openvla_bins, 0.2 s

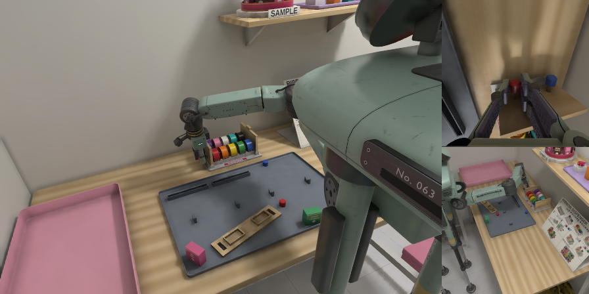R -79 42 1154, 10 67 73, -38 -66 65, 20. Base. Camera 668, -7 -86 -51

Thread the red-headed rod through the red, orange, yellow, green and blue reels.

130 127 129 128 128 128 24 128 128 128
